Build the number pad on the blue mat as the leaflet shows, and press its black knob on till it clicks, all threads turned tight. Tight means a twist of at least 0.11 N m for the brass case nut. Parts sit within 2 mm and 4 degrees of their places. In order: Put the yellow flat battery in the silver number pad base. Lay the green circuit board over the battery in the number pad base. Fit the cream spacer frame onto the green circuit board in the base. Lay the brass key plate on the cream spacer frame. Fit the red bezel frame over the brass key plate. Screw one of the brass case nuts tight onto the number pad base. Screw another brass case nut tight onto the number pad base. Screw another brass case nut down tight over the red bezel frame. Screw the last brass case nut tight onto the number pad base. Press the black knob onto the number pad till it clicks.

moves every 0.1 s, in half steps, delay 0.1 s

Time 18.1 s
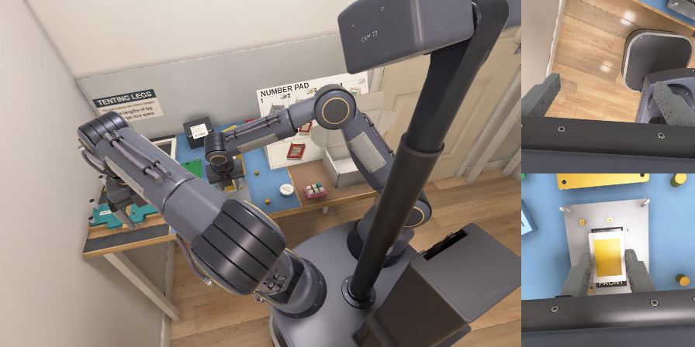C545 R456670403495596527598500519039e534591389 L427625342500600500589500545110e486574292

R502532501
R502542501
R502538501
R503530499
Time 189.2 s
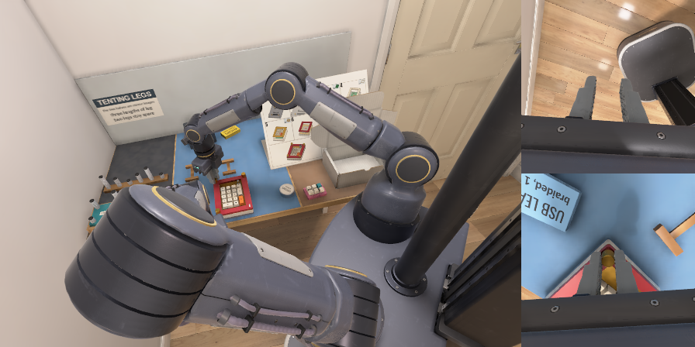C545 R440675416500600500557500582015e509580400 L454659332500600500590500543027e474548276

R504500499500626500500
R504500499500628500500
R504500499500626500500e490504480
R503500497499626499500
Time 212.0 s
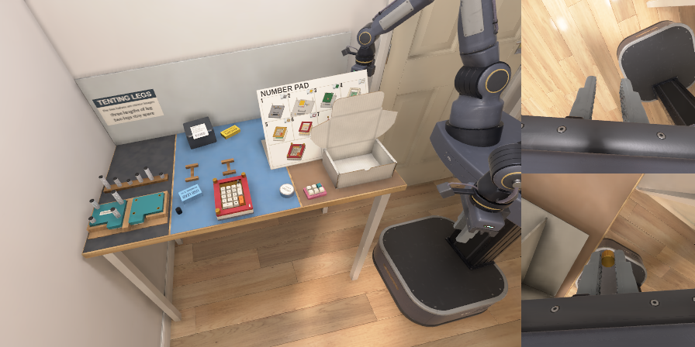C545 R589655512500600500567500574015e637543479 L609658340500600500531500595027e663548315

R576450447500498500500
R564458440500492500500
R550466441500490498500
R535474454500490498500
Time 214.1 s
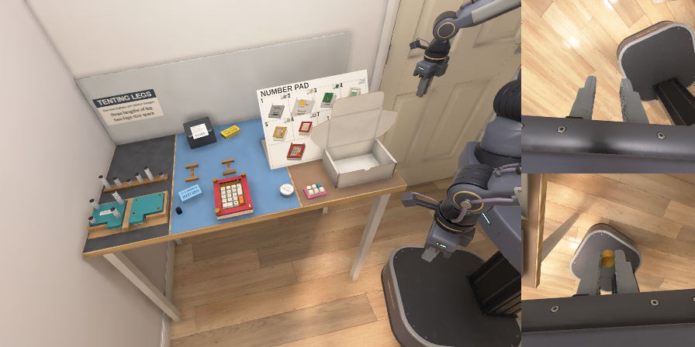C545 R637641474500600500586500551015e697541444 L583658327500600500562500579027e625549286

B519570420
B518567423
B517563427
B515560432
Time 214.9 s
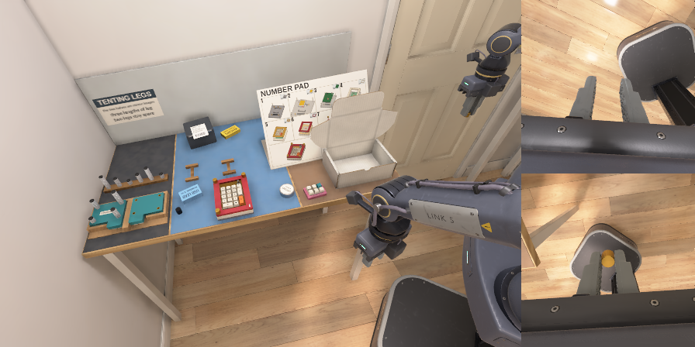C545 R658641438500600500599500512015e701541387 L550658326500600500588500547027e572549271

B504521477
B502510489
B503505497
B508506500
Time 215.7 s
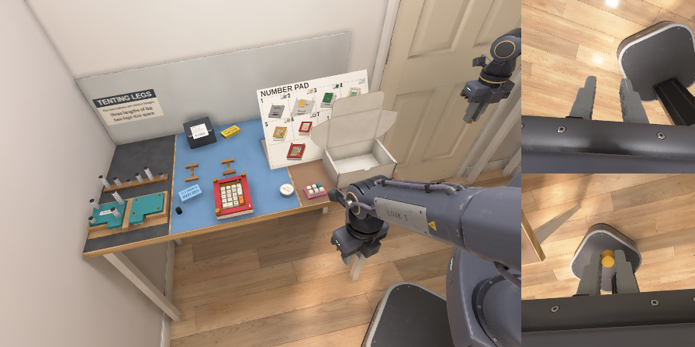C545 R653641431500600500600500505015e692541377 L538658327500600500591500541027e556549270

B540534500
B545538500
B549543500
B552545500
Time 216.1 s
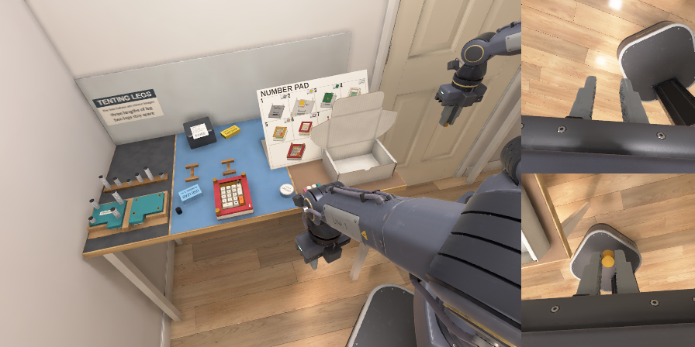C545 R633641429500600500600500505015e671541375 L517658325500600500591500541027e535549268

B554547500
B556548500
B557549500
B556548500
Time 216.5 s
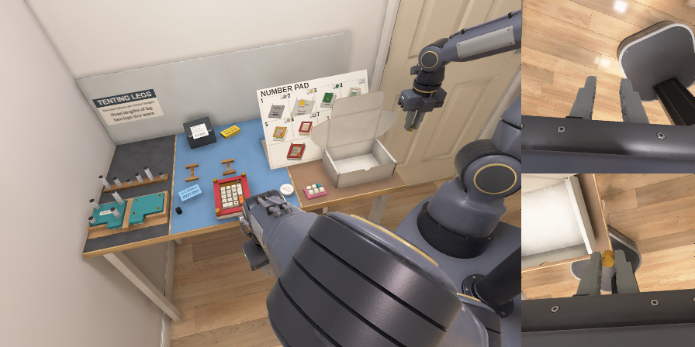C545 R604641427500600500600500505015e642541373 L488658322500600500591500541027e506549266

B555547500
B551544500
B549542500
B544538500
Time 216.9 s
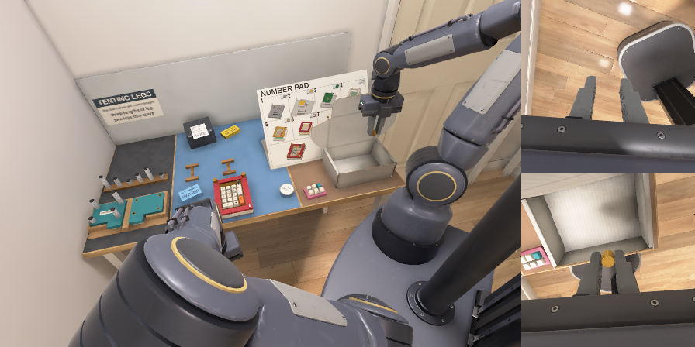C545 R574641424501600500600499505015e613541370 L458658319500600500591500541027e477549263

B538533500
B533528500
B527523500
B520517500
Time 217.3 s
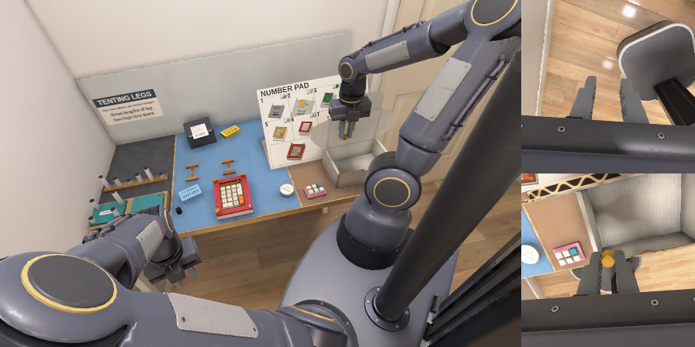C545 R554641422501600500600499505015e592541368 L439659318500600500591500541027e455548261

B513512500
hold
hold
hold
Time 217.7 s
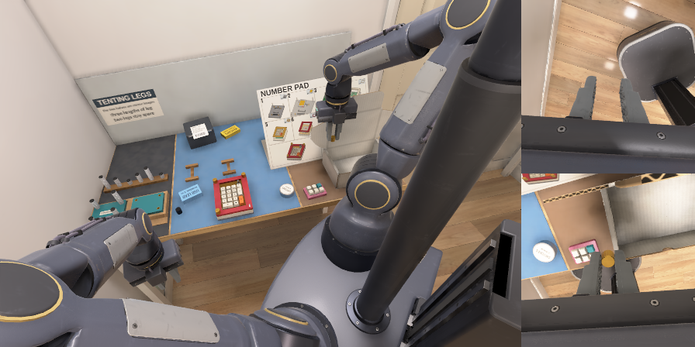C545 R544641421501600500600499505015e584541367 L428659317500600500591500541027e447548260

hold
hold
hold
hold
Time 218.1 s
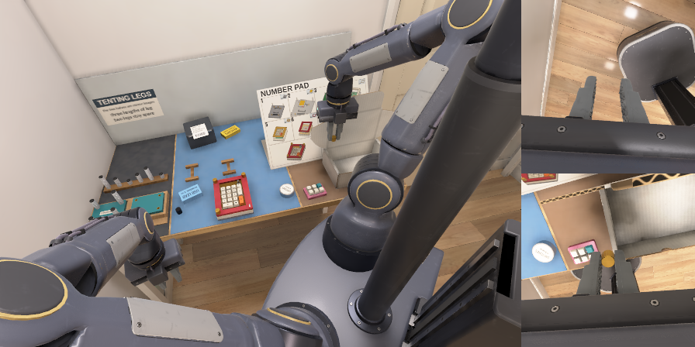C545 R545641421501600500600499505015e584541368 L429658317500600500591500541027e448549260

hold
R489504491500478500500
R473508484500452500500
R459514478500430500500
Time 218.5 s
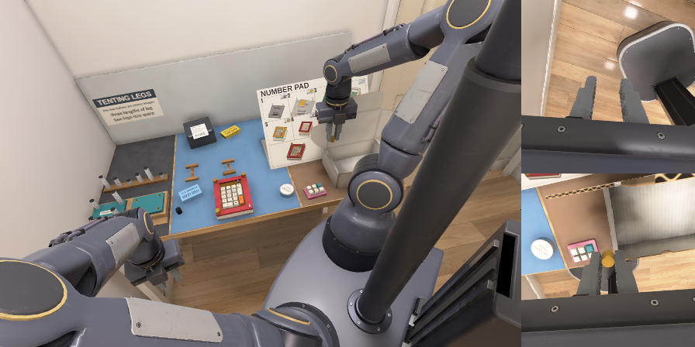C545 R543642421501600500599499515015e583541368 L429658317500600500591500541027e448549260

R455516476500420500500
R452516474500416500500
R451516472500414500500
R452516474499414501500
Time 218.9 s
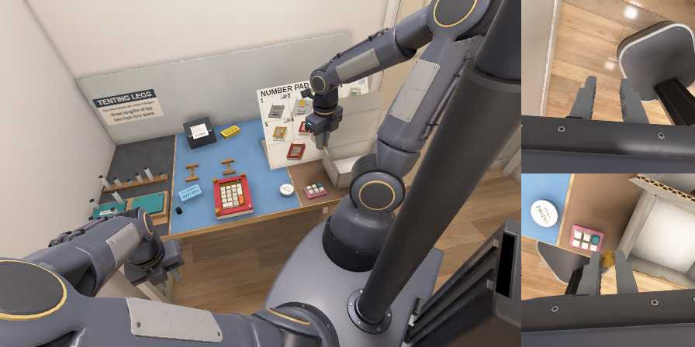C545 R534645416501600500575499566015e579540371 L429658317500600500591500541027e448549260

R452516474499416501500
R452518474500416500500
R452518474500414500500
R452516474500414500500
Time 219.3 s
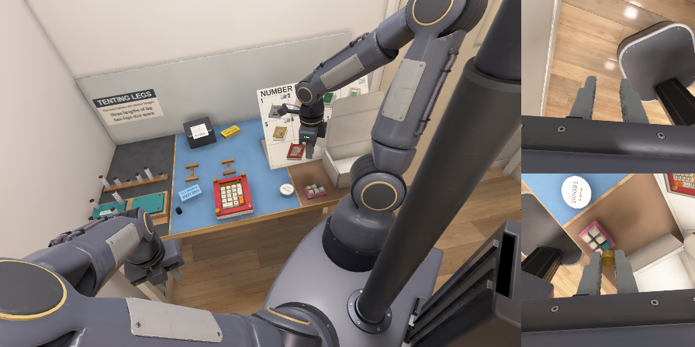C545 R525649411501600500532500595015e571539374 L429658317500600500591500541027e448549260

R452516474499414501500
R452516474499414501500
R454516475500416500500
R451516475501416501500
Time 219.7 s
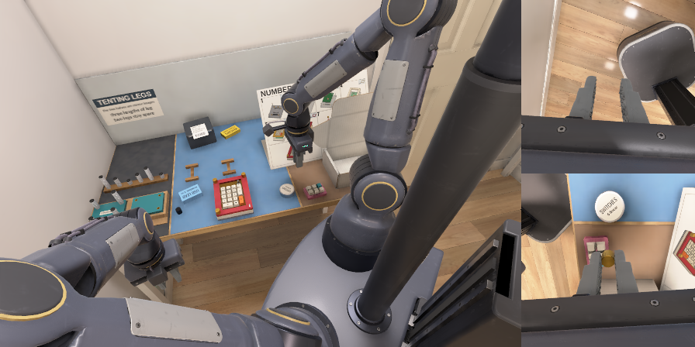C545 R513653406501600500465500594015e561538377 L429658317500600500591500541027e448549260

R454516475500416503500
R454516475499416501500
R452516474500414500500
R451516475500414500500e447506509
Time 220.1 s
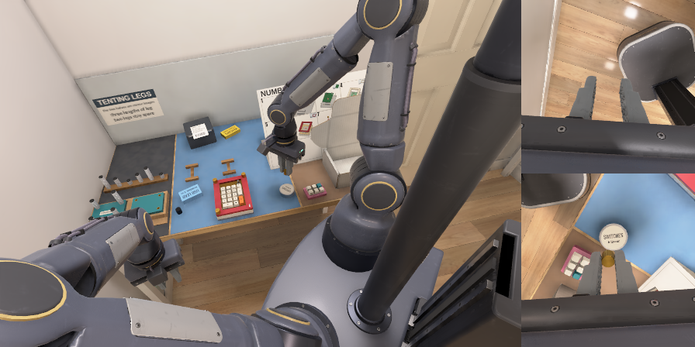C545 R503656401500600500418500557015e552539379 L429658317500600500591500541027e448549260

R454516475500414500500
R452518474499414501500
R452518474499414501500
R454516475500416500500
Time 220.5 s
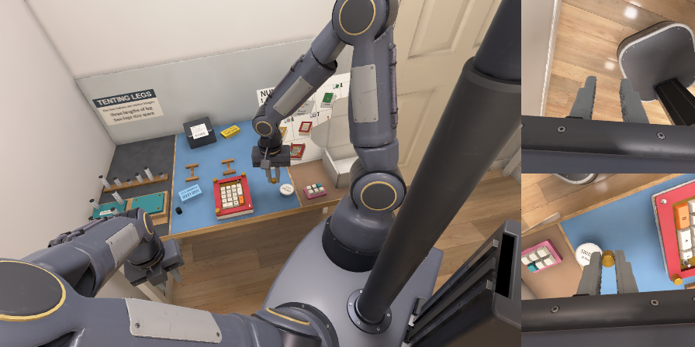C545 R493660396500600500400500500015e542540382 L429658317500600500591500541027e448548260

R452516476500416500500
R454516475499416501500
R454516475499414501500
R454516475500414503500
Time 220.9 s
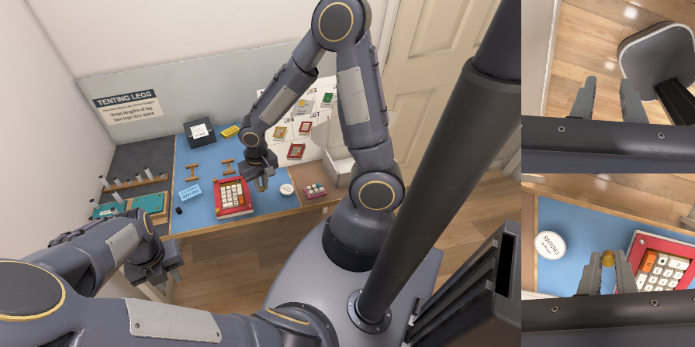C545 R483664391501600500417500444015e533544385 L429658317500600500591500541027e448548260

R454516475501418501500e456522512
R461514479500432500500e462518509
R471510484500448500500
R486504491499470501500
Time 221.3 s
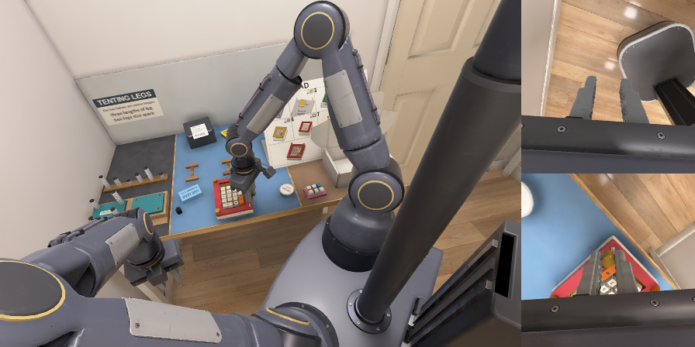C545 R474667386501600500458500409015e525548388 L429658317500600500591500541027e448548260

hold
hold
hold
hold
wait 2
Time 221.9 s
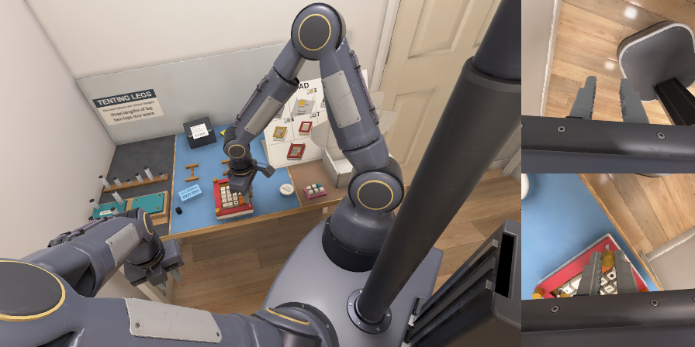C545 R473667385500600500466500406015e524549389 L429658317500600500591500541027e448548260

R503500500
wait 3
R501512501
R501524501
R501526501
R501520499
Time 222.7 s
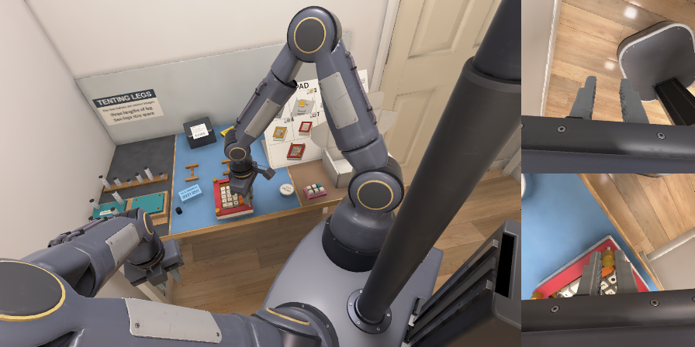C545 R473671386500600500466500406015e522550390 L429658317500600500591500541027e448548260

R501514499
R501512499
R503510500
R503510500
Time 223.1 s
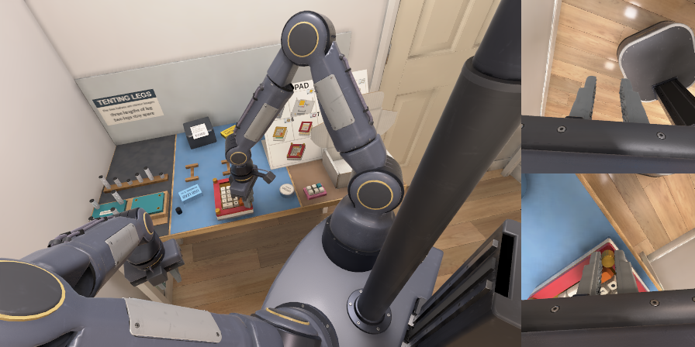C545 R473674386500600500466500406015e519552390 L429658317500600500591500541027e448548260

hold
hold
R501502499501546499500
R501502499501592499500
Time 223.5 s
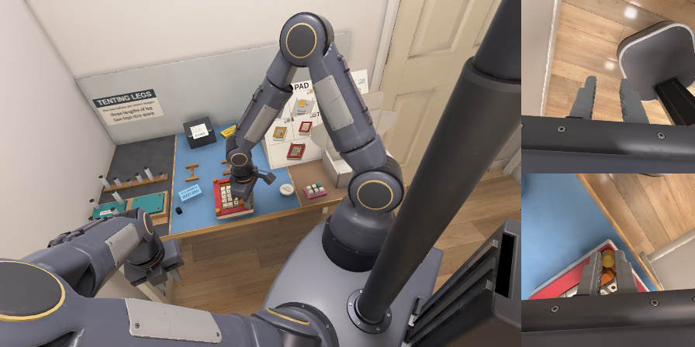C545 R473675386500600500466500406015e518552391 L429658317500600500591500541027e448548260

R501502499500616500500e480490459
R501502499500620500500
R501502499500620500500
R501502499500620500500
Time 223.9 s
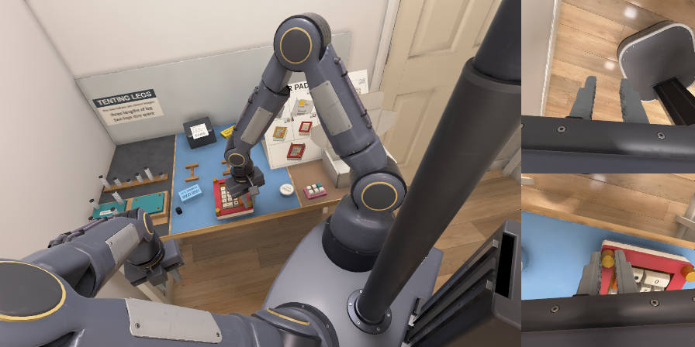C545 R473675386500600500408500461015e515550384 L429659317500600500591500541027e448549260

R501502499500620500500
R501502499500618500500
R501502499500620500500e476498451
R501502499500622500500
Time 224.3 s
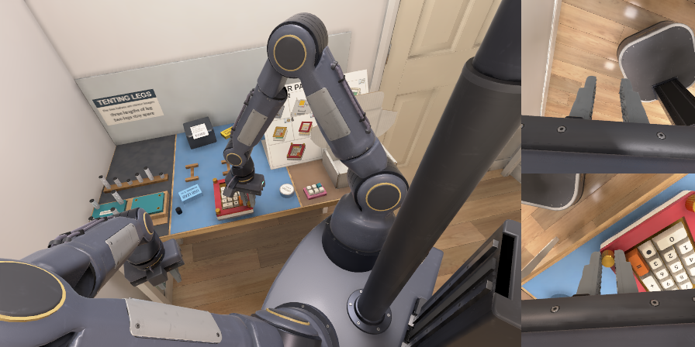C545 R473675386500600499409500542015e512549376 L429658317500600500591500541027e448549260

R501502499501620499500
R501502499500620500500
R501502499500620500500
R501502499500622500500e474508450
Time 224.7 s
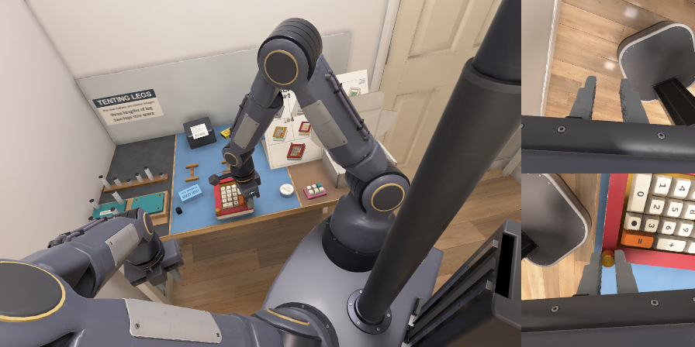C545 R473675386500600500471500596015e508549367 L429658317500600500591500541027e448549260

R501502499500620500500
R501502499500618500500
R501502499500620500500e474516447
R501502499500622500500
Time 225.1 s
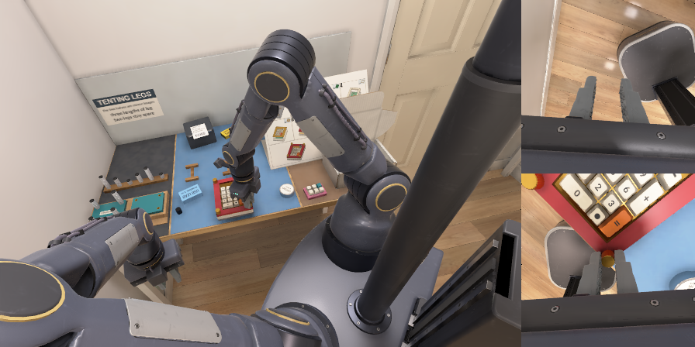C545 R473675386500600500551500586015e504550357 L429658317500600500591500541027e448548260

R501502499500622500500
R501502499500622500500e472526444
R501502499500620500500
R501502499500618500500
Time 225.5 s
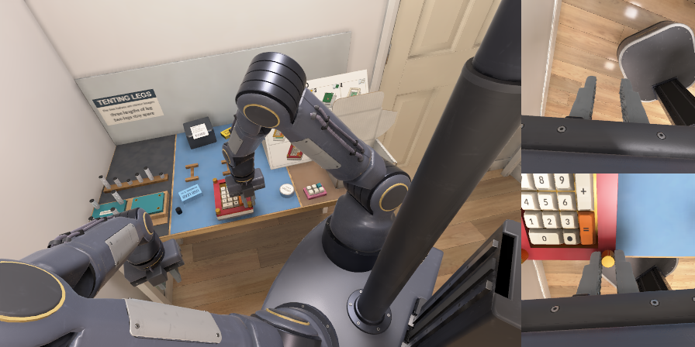C545 R473675386500600500598500518015e499554346 L429658317500600500591500541027e448548260

R501502499500618500500e473536446
R501502499500620500500
R501502499501620501500
R501502499501612501510
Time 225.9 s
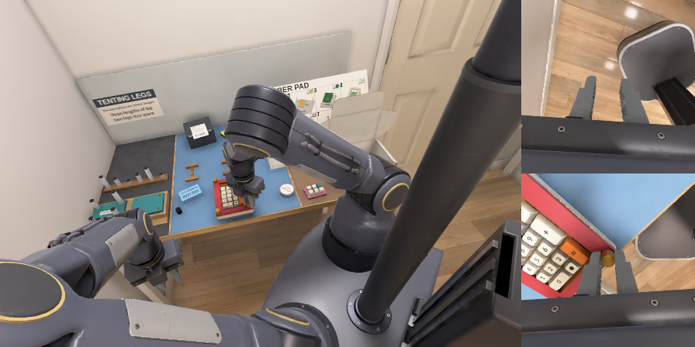C545 R473675386500600500580500440015e494560335 L429659317500600500591500541027e448549260

R501502499500574500500e484530469
R501502499500530500500
hold
hold
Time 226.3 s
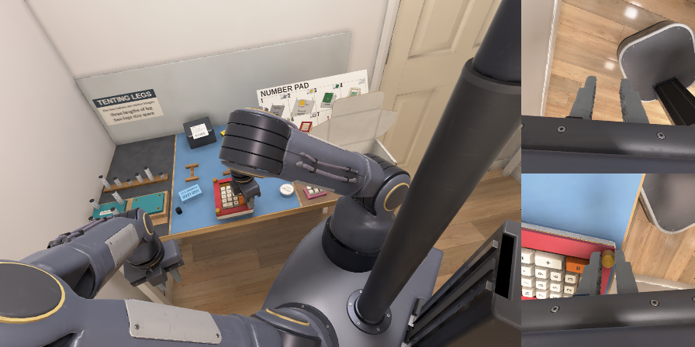C545 R473675386500600501547500412017e491565329 L429659317500600500591500541027e448549260

R503500500
R503498500500492500500
R503498500500452500500
R503500500500408500500
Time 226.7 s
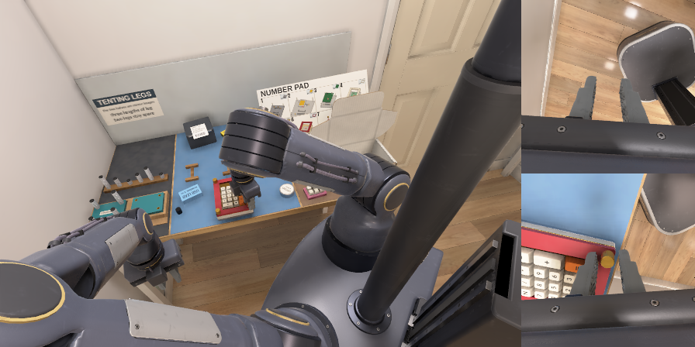C545 R473675386500600501552500414025e491565329 L429658317500600500591500541027e448549260

R503500500500384500500
R503498500500378500500e520466550
R501498499500376500500
R503498500500376500500
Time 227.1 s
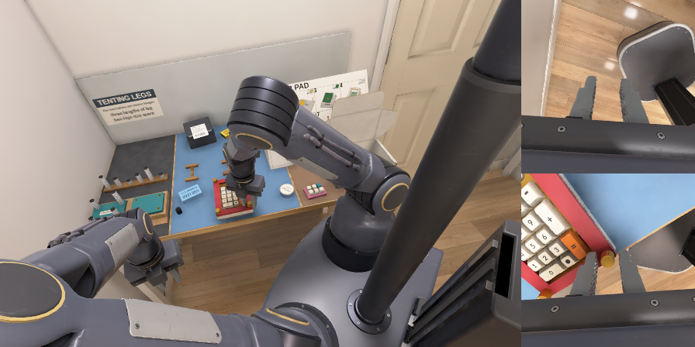C545 R473675386500600501598500478025e495558338 L429658317500600500591500541027e448548260

R501498501500376500500e521474554
R501498501500376500500
R501500499500378500500
R501500499500376500500
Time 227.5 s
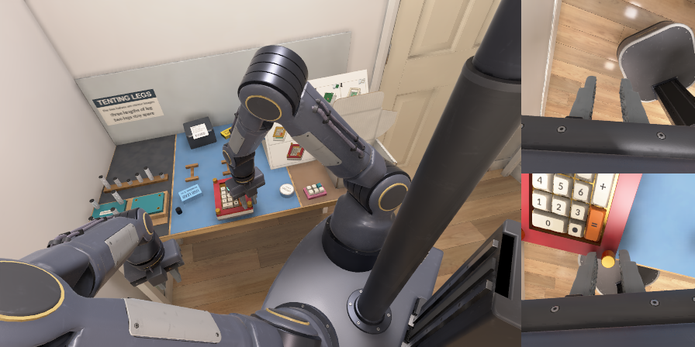C545 R473675386500600500580500561025e500553349 L429658317500600500591500541027e448548260

R503498500499378499500e520488550
R503498500500376500500
R503498500500378500500
R503500500500378500500
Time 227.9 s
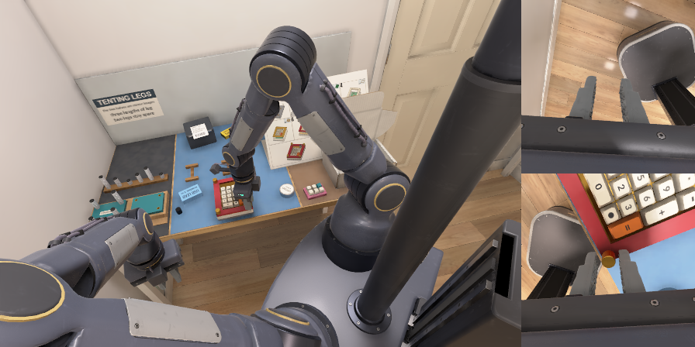C545 R473675386500600500504500600025e505550360 L429659317500600500591500541027e448548260

R503500500500378500500
R503500500500378500500e516500543
R503498500500378500500
R501498499500378500500
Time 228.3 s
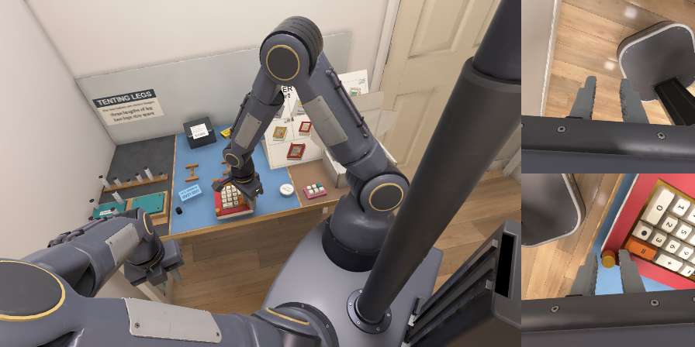C545 R473676386500600500427500568025e509549370 L429658317500600500591500541027e448548260

R501498499500378500500
R503498500500380500500
R503498500500378500500e516506540
R503500500500376500500
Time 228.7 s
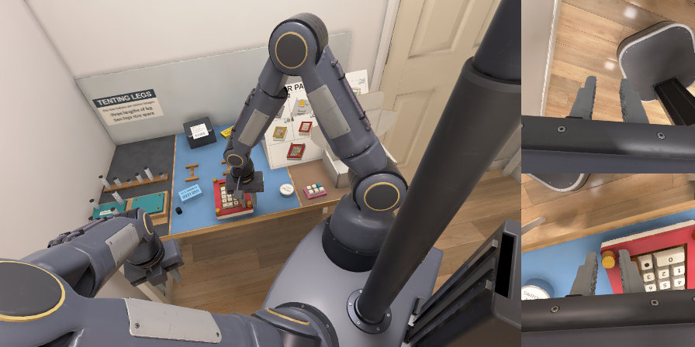C545 R473675386501600500401501488025e513549379 L429658317500600500591500541027e448548260

R501500499500378500500
R501500499500378500500
R501498499499378501500e516512537
R503498500499384501483
